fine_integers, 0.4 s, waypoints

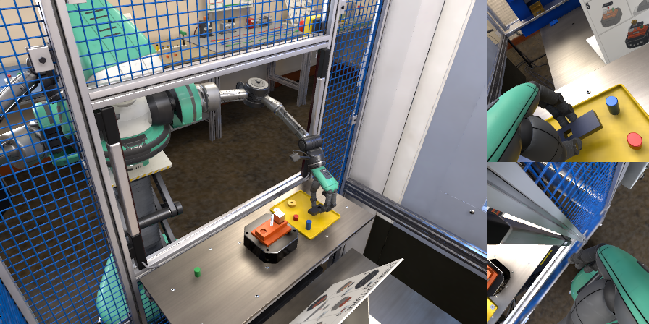R 281 -106 378, 18 79 -58, 35 -60 -72, 96, tips 15 -12 123, 21 106 124, 4 106 125, -13 107 122, -28 104 102. L 540 467 47, 6 -21 -98, -99 -13 -3, 20, tips 15 -29 124, 23 -64 125, 6 -64 125, -10 -43 56, -22 -42 51. Base. Camera 1100 -258 821, -67 48 -56, 57 82 2
28120,-10609,37817,-21976,-2999,-4083,9600,1496,-1197,12309,2110,10566,12423,397,10620,12530,-1252,10670,12162,-2813,10437,10222,54041,46735,4732,22670,-19873,2773,2024,1504,-2866,12443,2350,-6370,12533,639,-6409,12509,-1032,-4321,5612,-2191,-4166,5120,0,0,0

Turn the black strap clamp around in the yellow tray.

28098,-10644,37818,-21973,-3001,-4083,9600,1493,-1193,12310,2112,10562,12425,393,10616,12531,-1256,10666,12164,-2816,10434,10224,53973,46736,2930,22707,-19891,2768,510,1786,-5565,11433,2093,-4882,12029,571,-5255,12045,-1065,-4272,5551,-2134,-4126,5119,0,8,1
